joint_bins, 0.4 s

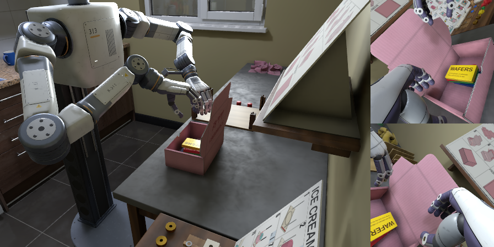R joints 50 39 -66 133 21 -74 48, 479 -39 218, 32 8 -94, 79 53 31, 38, tips 15 21 124, 21 73 125, 4 75 125, -13 76 122, -27 78 110. L joints 54 67 -83 131 25 -36 46, 443 147 134, 21 -15 -97, -73 63 -26, 64, tips 15 -8 125, 20 -87 126, 4 -87 126, -12 -88 122, -27 -90 109. Torso joints 752. Base. Camera 815 -773 602, -38 80 -47, 91 41 -2

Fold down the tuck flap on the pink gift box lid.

133 88 127 110 77 91 162 112 128 128 128 128 128 128 128 128 128 128 128 128 128 128 128 104 116 139 116 89 143 151 175 128 128 128 128 128 128 128 128 128 128 128 128 128 128 128 128 128 128 128
